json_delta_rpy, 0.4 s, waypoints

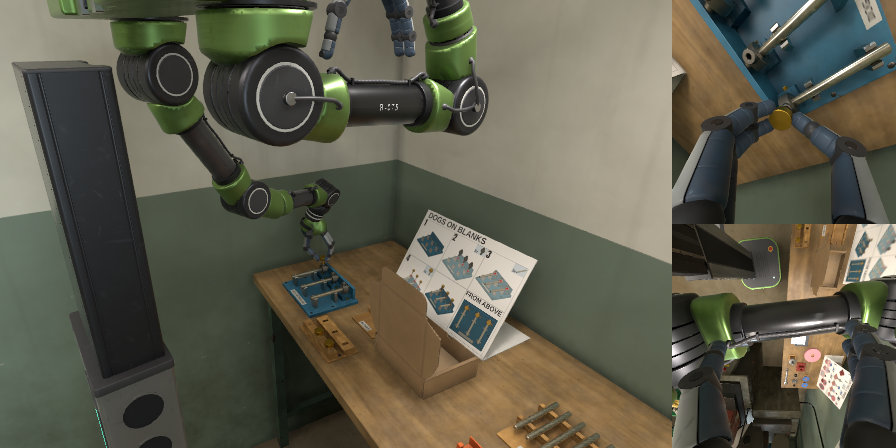R 260 -218 1631, 0 0 -100, 100 0 0, 126, tips 0 -75 146, 12 74 147, -12 74 147. L 586 376 944, 15 -20 -97, -63 73 -25, 16, tips 0 16 144, 12 -18 147, -12 -17 147. Base. Camera -189 -737 1642, 55 74 -39, 80 -60 0

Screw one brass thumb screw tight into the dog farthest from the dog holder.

{"right": {"position": {"x": 0.8, "y": -0.3, "z": -0.1}, "rotation": {"roll": 0.1, "pitch": 0.0, "yaw": 0.0}}, "left": {"position": {"x": 3.3, "y": -1.1, "z": -2.1}, "rotation": {"roll": 0.8, "pitch": -0.6, "yaw": -57.2}, "grip": 0.01, "thumb": {"thumb_x": 0.0, "thumb_y": -8.8, "thumb_z": -2.4}, "index": {"index_x": 0.0, "index_y": 10.8, "index_z": -4.0}, "middle": {"middle_x": 0.0, "middle_y": 7.9, "middle_z": -2.8}}, "base": {"forward": 0.0, "left": -0.2, "turn_left": 0.0}}
